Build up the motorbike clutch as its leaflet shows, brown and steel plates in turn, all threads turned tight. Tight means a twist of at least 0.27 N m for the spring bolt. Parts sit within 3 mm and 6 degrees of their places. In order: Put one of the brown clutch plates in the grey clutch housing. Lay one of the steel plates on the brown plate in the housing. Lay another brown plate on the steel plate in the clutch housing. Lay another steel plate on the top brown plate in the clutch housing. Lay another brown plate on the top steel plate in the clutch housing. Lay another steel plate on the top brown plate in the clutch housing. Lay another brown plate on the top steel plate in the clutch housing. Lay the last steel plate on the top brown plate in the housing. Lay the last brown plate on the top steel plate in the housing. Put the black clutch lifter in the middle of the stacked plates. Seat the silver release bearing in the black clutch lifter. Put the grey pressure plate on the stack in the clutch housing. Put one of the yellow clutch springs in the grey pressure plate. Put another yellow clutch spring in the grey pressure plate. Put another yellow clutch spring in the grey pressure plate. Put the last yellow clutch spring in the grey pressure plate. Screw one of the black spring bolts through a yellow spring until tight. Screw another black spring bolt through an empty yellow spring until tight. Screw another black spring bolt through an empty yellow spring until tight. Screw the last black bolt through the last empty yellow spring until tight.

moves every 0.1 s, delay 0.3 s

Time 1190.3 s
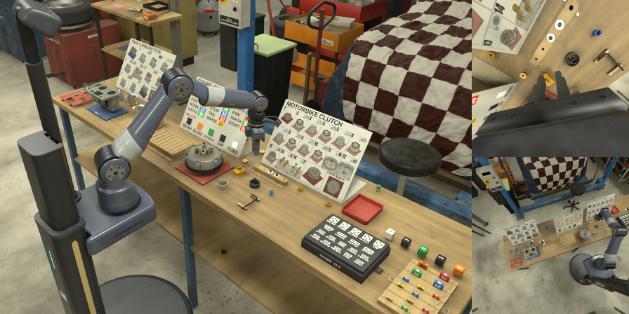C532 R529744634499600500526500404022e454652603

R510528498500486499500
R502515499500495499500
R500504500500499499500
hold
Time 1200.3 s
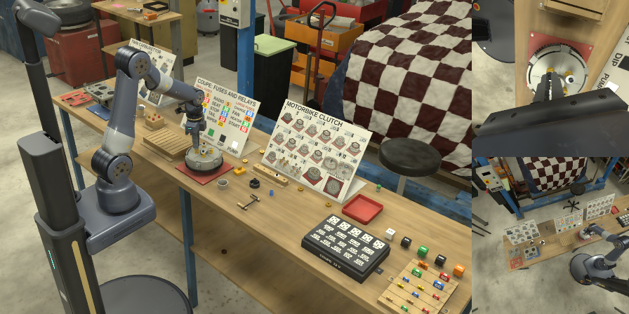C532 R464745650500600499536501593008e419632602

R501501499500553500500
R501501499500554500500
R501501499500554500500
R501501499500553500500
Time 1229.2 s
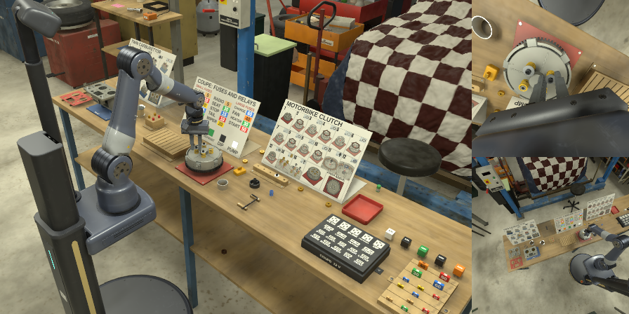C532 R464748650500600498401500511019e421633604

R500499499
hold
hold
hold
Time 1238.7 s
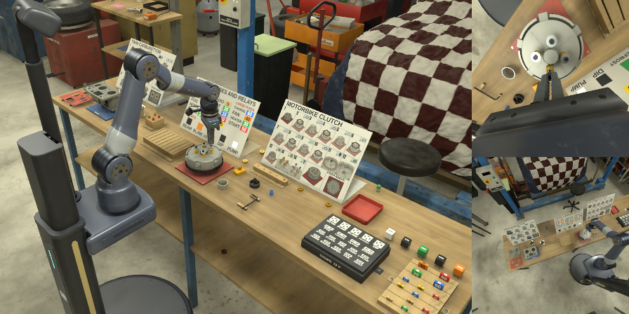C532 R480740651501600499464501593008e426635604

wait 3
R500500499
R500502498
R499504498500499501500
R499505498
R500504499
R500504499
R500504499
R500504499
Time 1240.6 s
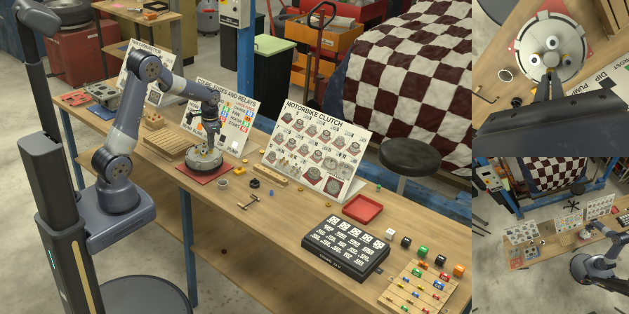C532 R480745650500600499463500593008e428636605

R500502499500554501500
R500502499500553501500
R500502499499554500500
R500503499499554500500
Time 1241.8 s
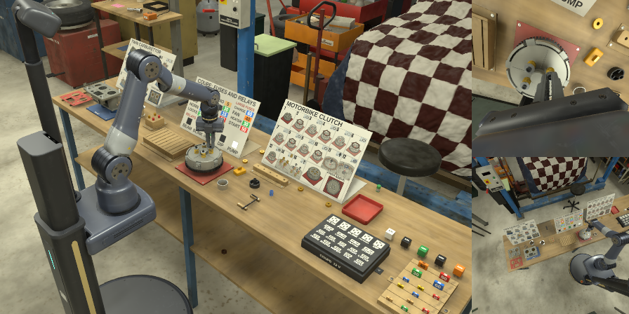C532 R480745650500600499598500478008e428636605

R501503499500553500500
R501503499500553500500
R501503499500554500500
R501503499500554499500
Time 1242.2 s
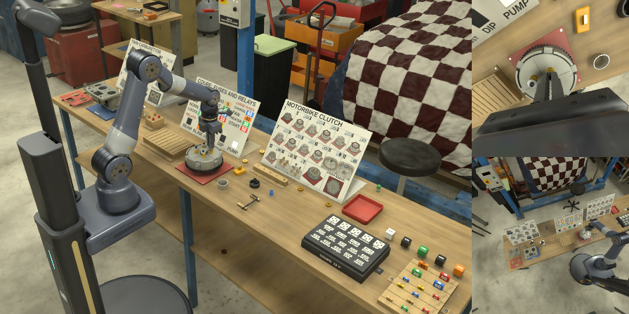C532 R479745650500600499551499414008e428636605

R501503499500554499500
R501503498500554500500
R501503498500553500500
R501503498500554500500
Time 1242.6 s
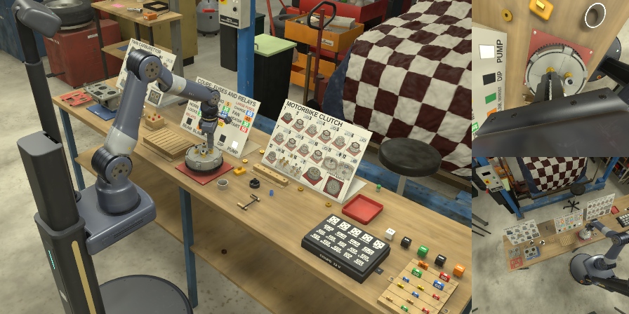C532 R479745650500600499483499401008e428636605

R501503498500553500500
R501503498500554500500
R501503498499554500500
R501503498499554500500
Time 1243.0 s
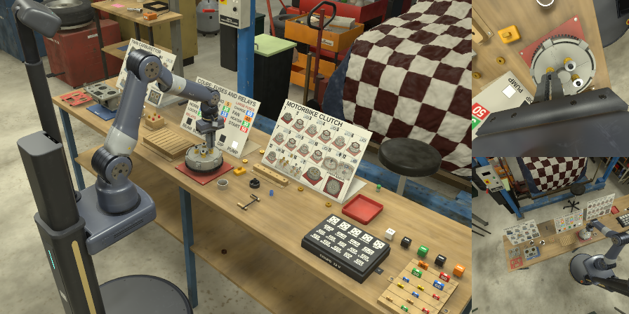C532 R480745650500600500412500453008e428636605

R501503498500550500519
R501502498500532500500
R500502498499509500500
R500500500500480499500
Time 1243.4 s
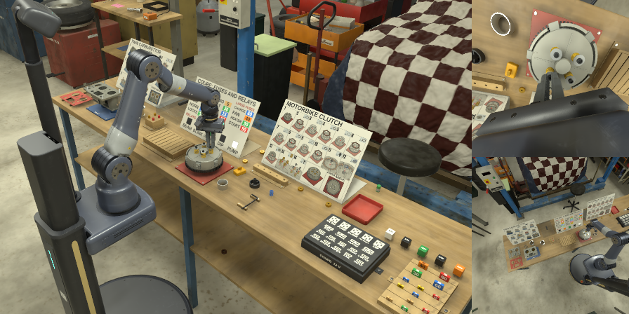C532 R480745650500600499405500532008e428636605

R499500500500457500500
R499499499500448500500
R500499499500447500500
R500499499500445500500
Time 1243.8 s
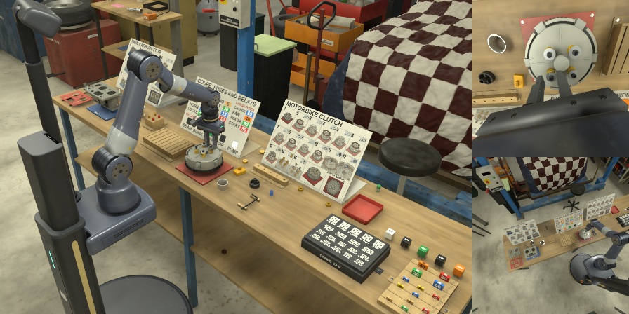C532 R480746650500600499411501546027e428636605

R500500500500446500500
R500500500500446500500
R500500499500447500500
R500500499500447500500
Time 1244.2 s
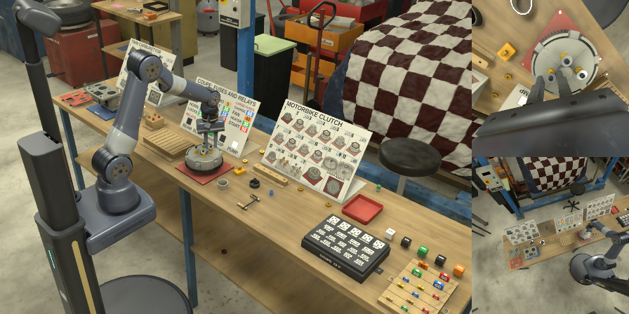C532 R480745650500600499406500467027e428636605

R500500499500445500500
R499500499500445500500
R499500499500447500500
R500500500500446500500
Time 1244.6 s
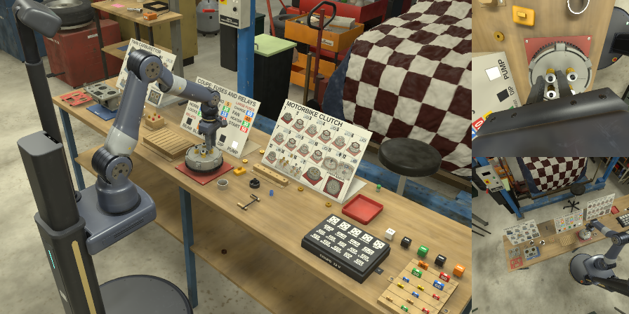C532 R480746650500600499460499408027e428636606

R500501500500446500500
R500501499500446500500
R500500499500446500500
R500500499500446500500
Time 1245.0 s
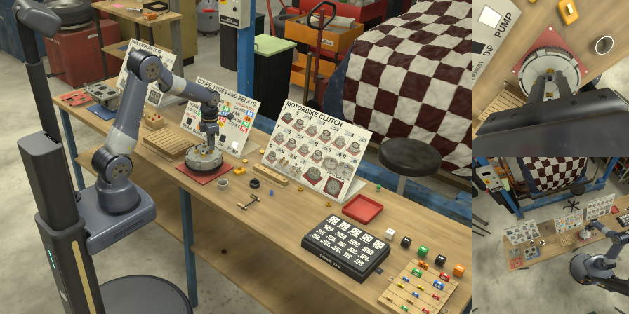C532 R480746650501600499541499409027e428636606

R500500499500446500500
R499500499500446500500
R499500499500446500500
R500500499500446500500
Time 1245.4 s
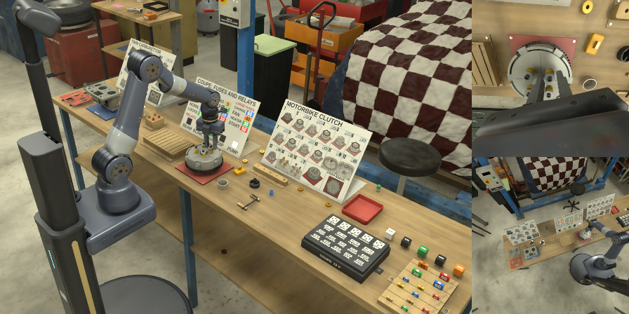C532 R480746650500600499595499469027e429636606

R500500499500446500500
R500500500500446500500
R500500500500445500500
R500500499500446499500
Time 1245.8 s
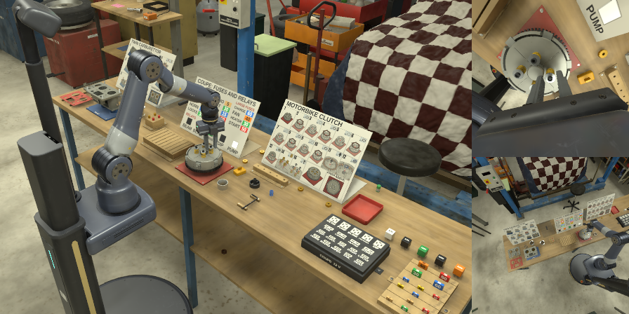C532 R480747650500600499587500549027e429636606

R500499499500446499500
R499499499500446500500
R499499499500449500473
R500500499500468500500
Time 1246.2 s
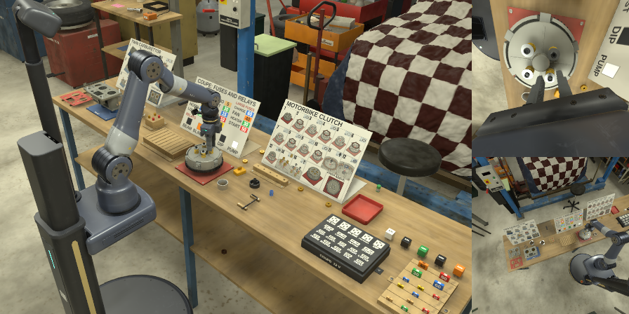C532 R480747650500600499523501597027e429637606

R500500499500488500500
hold
hold
hold
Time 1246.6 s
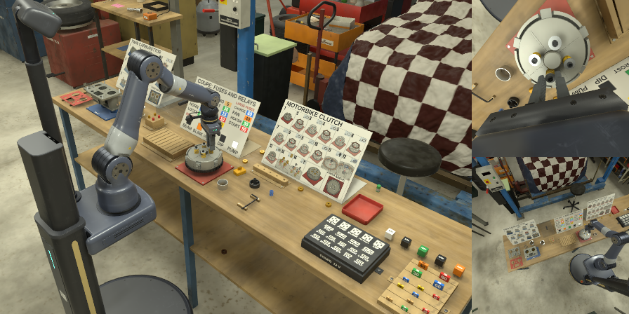C532 R480747650500600499456501590020e429636606

hold
R500500498500523500500
R500500498500546500500
R500500498500555500500
R500500498500555500500
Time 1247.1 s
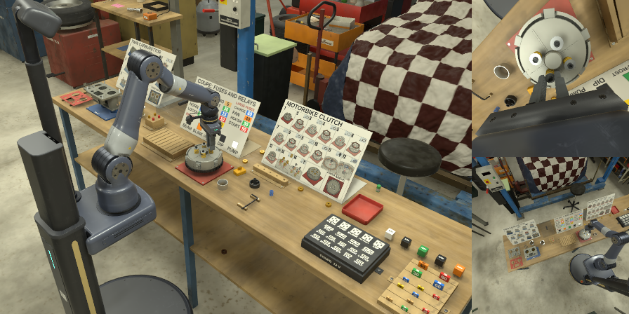C532 R480747650500600499458501591019e429636606

R500500499500555500500
R500500499500555500500
R500500499500555500500
R500500499501555500500
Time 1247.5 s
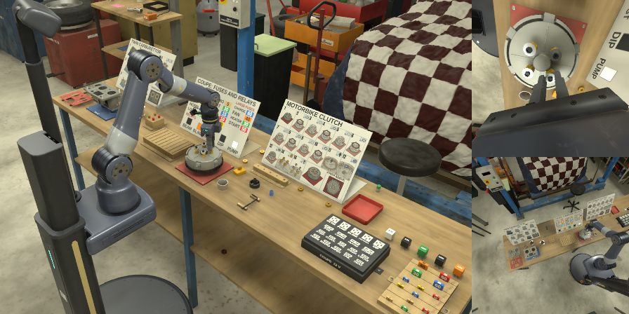C532 R480747650500600499536501593019e429636606

R500500499501555500500
R501500499500553500500
R501500499500553500500
R501500499500554500500
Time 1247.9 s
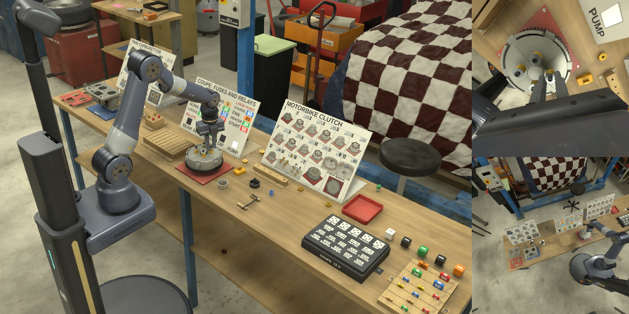C532 R480747650500600500594500535019e429636606

R501500499500554500500
R501500499500553500500
R501500499500554500500
R501500499500555500500
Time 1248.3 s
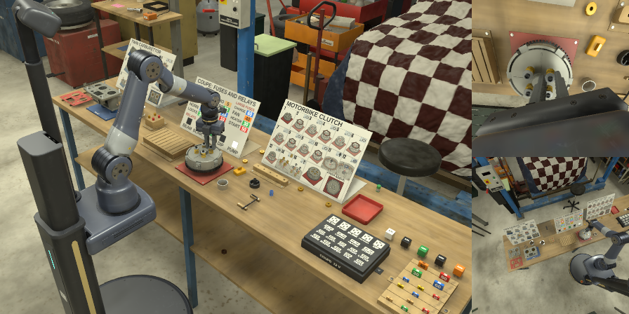C532 R479747650500600499589500455019e429636606

R501500499500554500500
R501500499500554499500
R501500499500554499500
R501500498500554500500
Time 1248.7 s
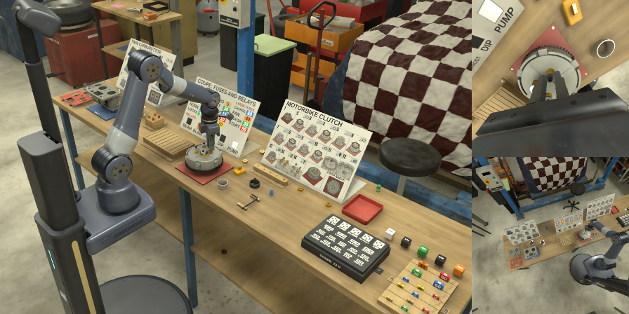C532 R479747650500600499527499404019e429637606

R501500498500554500500
R501500498500554500500
R501500498500554500500
R501500498500553500500
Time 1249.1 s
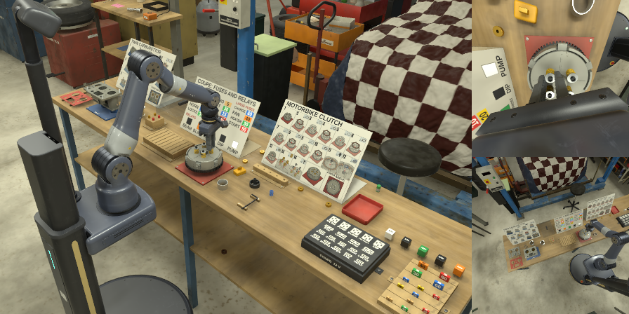C532 R479747650500600499448499415019e429636606

R501500498499554499500
R501500498499554499500
R501500498500554500500
R501500498500551500510
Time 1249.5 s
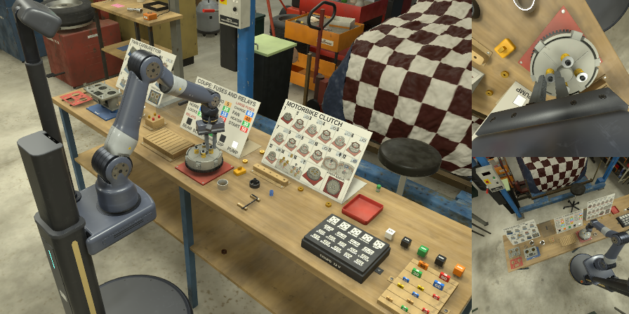C532 R480747650500600500402500480019e429636606

R501500498500532500508
R500500499500509500500
R499500499500480500500
R499500499500457499500
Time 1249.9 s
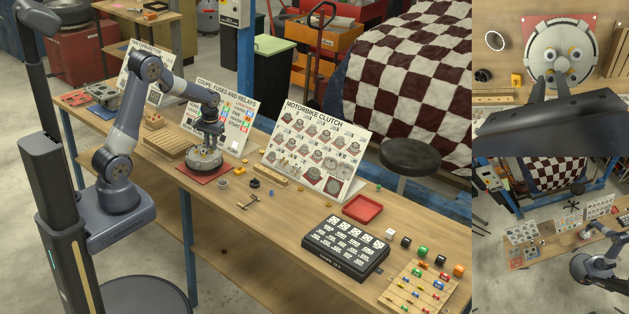C532 R480747650500600499415500553028e429637606

R500499499500447499500
R500499500500445500500
R500499500500446500500
R500500499500446500500
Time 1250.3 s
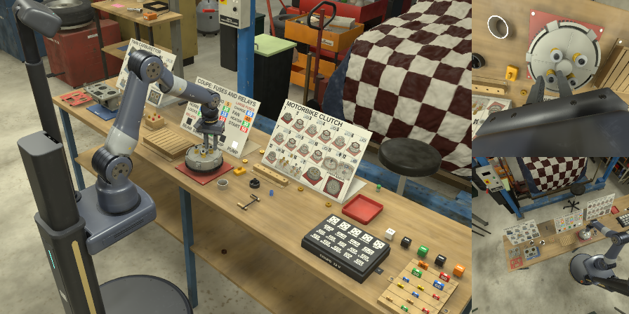C532 R480747650500600500402501517027e429636606

R499500499500446500500
R499500499500446500500
R500499499500446500500
R500499499500446500500
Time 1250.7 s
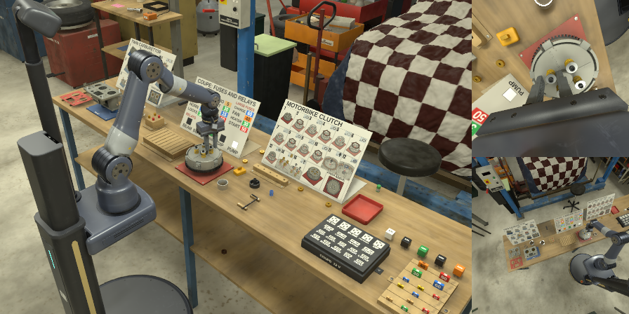C532 R480747650500600499421500439027e429637606

R500499499500446500500
R500499500500446500500
R500499500500446500500
R499500499500446500500
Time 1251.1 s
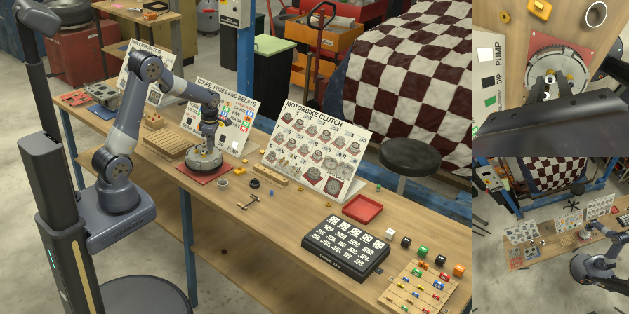C532 R480747650500600499491499400027e429637606

R499500499500446500500
R500499499500446500500
R500499499500446500500
R500499499500446500500
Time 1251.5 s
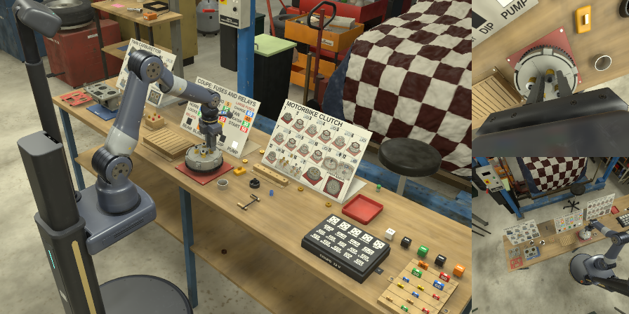C532 R480747650500600499567500426027e429637606

R500499499500445500500
R500500500500446500500
R500500500500446500500
R500499499500446500500
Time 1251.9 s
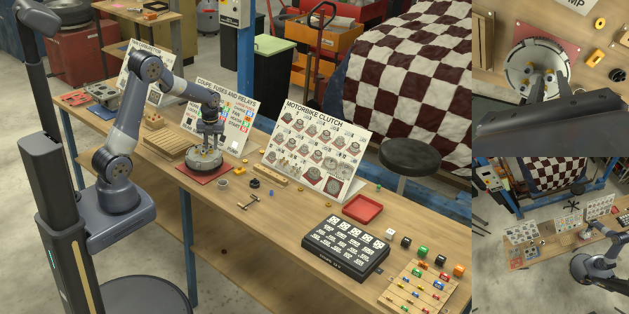C532 R480747650500600499600500500027e429637606

R500499499501446500500
R500500499501446500500
R499500499500447499500
R499499499500447499500
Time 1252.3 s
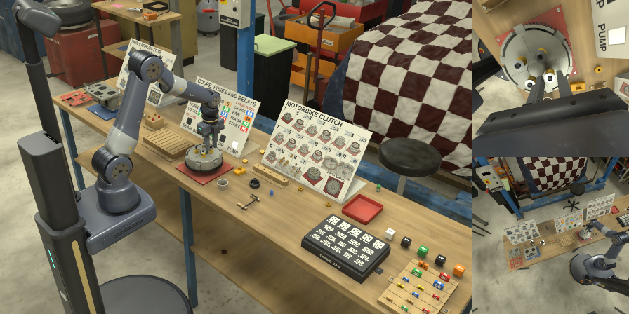C532 R480747650500600499567501574027e429637606

R500499499500445500500
R500500499500449500473
R500500500500468500500
R499499500500487500500
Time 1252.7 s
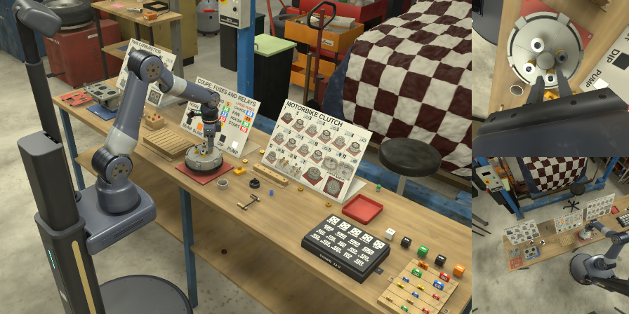C532 R480747650500600499503501600027e429636606

R500499498
hold
hold
hold
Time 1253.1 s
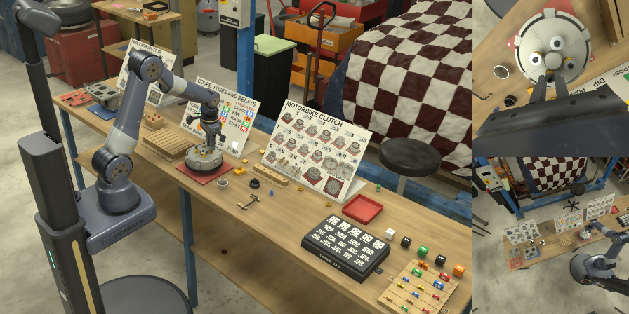C532 R480747650500600499453501588019e429637606

hold
R500499498500523500500
R500499498500546500500
R500499498500554500500
R500499498500555500500
R500499499500556500500
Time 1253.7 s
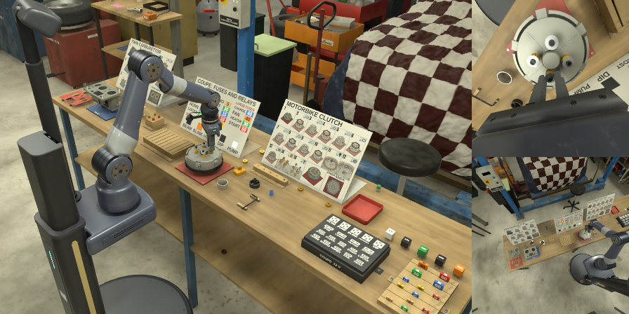C532 R480747650500600499466501594019e429637606

R500499499500554500500
R500499499500555500500
R500499499500555500500
R500499499500554500500
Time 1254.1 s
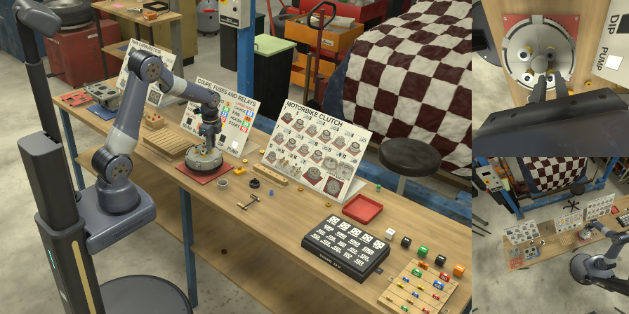C532 R480747650500600499555501584019e429637606

R500499499500553500500
R501499499500554500500
R501499499500555500500
R501499499500554500500
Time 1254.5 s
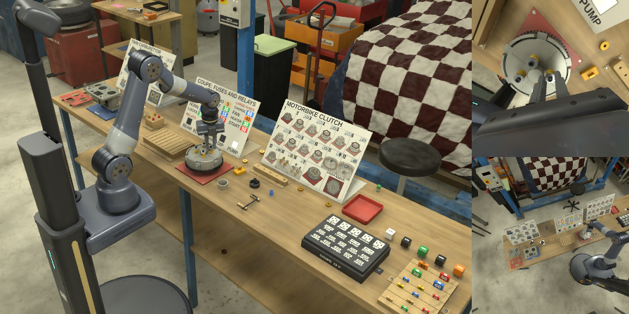C532 R480747650500600499599500516019e429637606

R501499499500554499500
R501499499500554499500
R501499499500555500500
R501499499500555500500
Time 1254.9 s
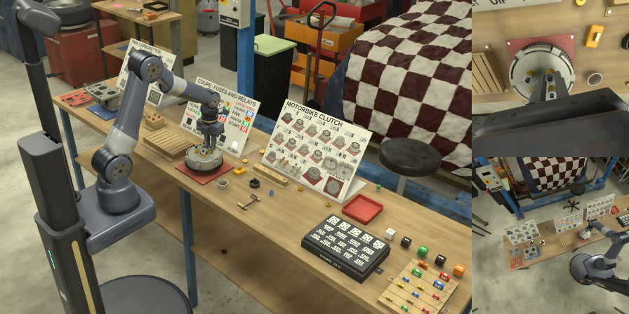C532 R479747650500600499579500438019e429637606

R502499499500554499500
R502499499500554499500
R502499498500555499500
R502499498500555500500
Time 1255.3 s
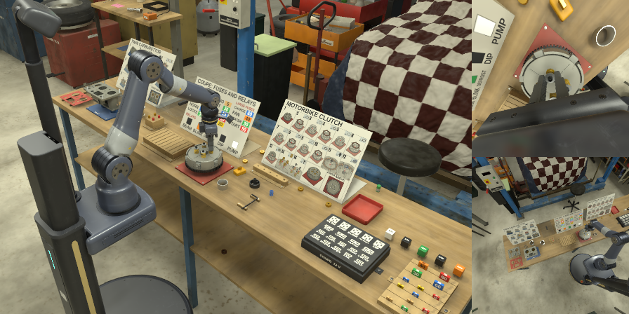C532 R479747650500600499508499400019e429637606

R502499498500554500500
R501500498499554499500
R501500498499554499500
R501500498500554500500
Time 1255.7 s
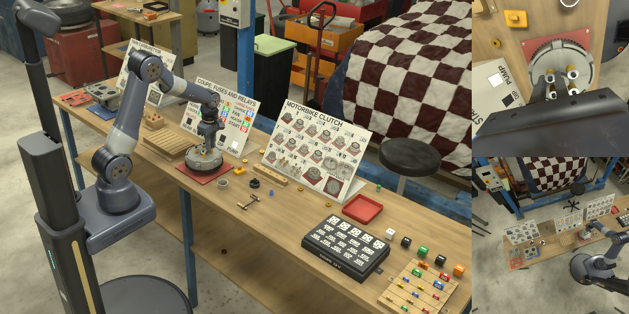C532 R479747651499600500431499427019e429637606

R501500498500554500500
R501500498500554500500
R501500498500550500510
R501500498499532500508
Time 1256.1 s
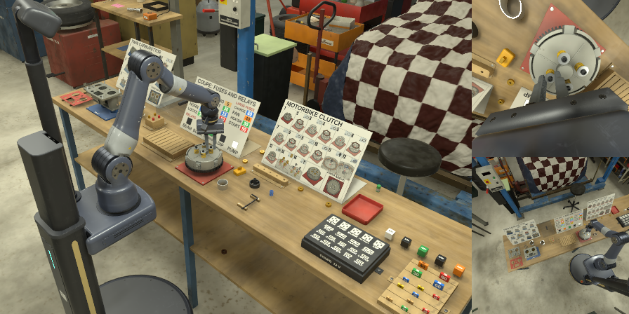C532 R480747651500600500400500491019e429637606

R500499498499509500500
R499499499500480500500
R499500499501457500500
R499500499500447500500
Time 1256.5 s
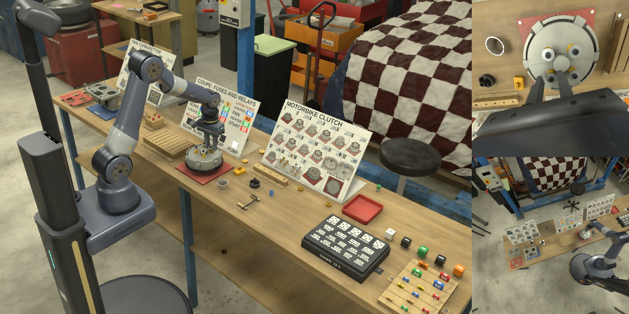C532 R480747650500600499417501556027e429637606

R500499499500446500500
R500499500500446500500
R500500499500446500500
R499500499500445500500
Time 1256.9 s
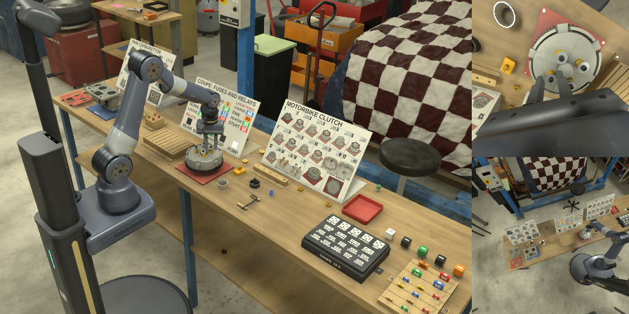C532 R480747650500600499400500496027e429637606

R499499499500445500500
R500499500500446500500
R500499499500446500500
R500500499500447500500
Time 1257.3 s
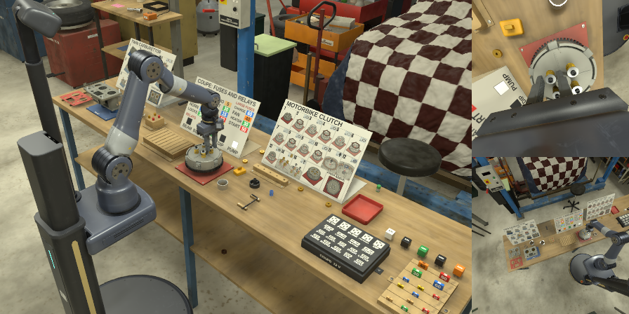C532 R480747650500600499427500431027e429637606

R500499499500446500500
R500499499500445500500
R500499499500446500500
R499500499500447500500
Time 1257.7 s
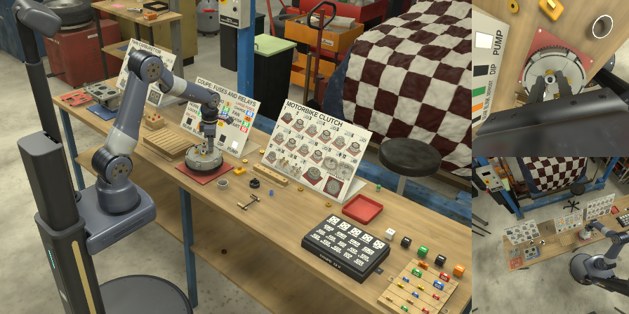C532 R480747650500600499511499401027e429637606

R499500500500446500500
R500499500500445500500
R500499499500446500500
R500499499500446500500
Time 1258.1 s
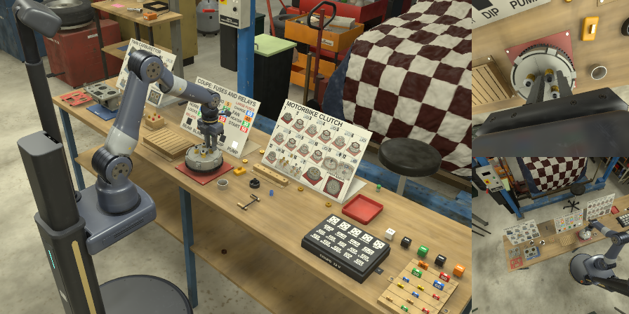C532 R480747650500600499581500441027e429637606

R500499499500446500500
R500500499500447500500
R500500499500446499500
R500499500500445499500
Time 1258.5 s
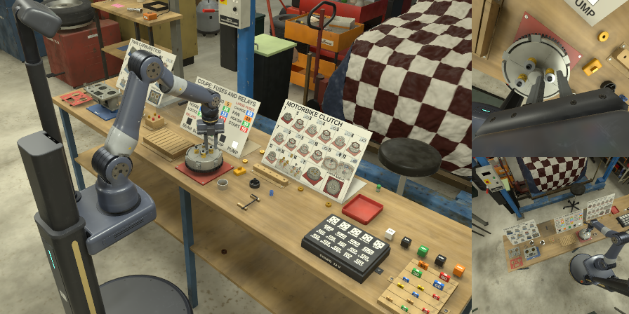C532 R480747650500600499598500520027e429637606

R499499500500446500500
R499500499500446500500
R500500499500446500500
R500499499500446500500
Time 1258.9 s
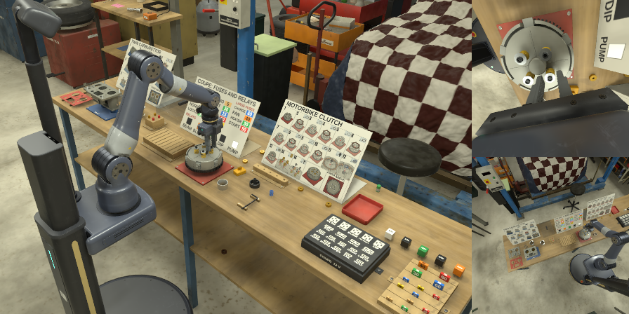C532 R480747650501600499560500580027e429637606

R500499499500450500473
R500499499500468500500
R500500499500487500500
hold
